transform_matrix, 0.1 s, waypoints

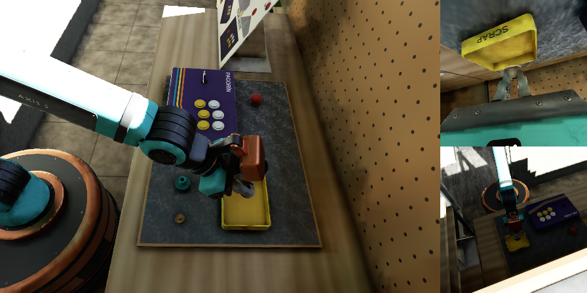R 716 -350 90, 64 -33 -69, 47 88 1, 16. Camera 539 -540 600, 25 50 -83, 93 -35 8
matrix: -0.609 0.466 0.643 0.716 0.326 0.885 -0.333 -0.350 -0.724 0.007 -0.690 0.090; gripper: 0.016

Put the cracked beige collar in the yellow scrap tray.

matrix: -0.606 0.472 0.640 0.716 0.328 0.881 -0.340 -0.356 -0.725 0.003 -0.689 0.077; gripper: 0.009
